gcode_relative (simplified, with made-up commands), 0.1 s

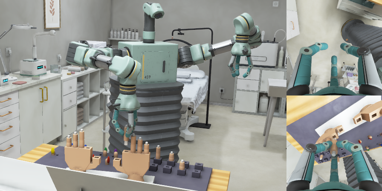R 565 -372 222, -1 0 -100, -99 11 1, 12, tips 0 -14 146, 12 7 146, -12 7 146. L 418 279 389, 0 0 -100, 0 -100 0, 39, tips 0 27 147, 24 -14 147, -24 -14 147. Base. Camera 1746 -934 653, -86 46 -22, 46 89 4

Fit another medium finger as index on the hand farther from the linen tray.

T1 G91 G1 X0.0 Y0.0 Z0.0 A0.0 B0.0 C0.0 S0.0
T2 G91 G1 X0.0 Y0.0 Z0.0 A0.0 B0.0 C0.0 S39.5
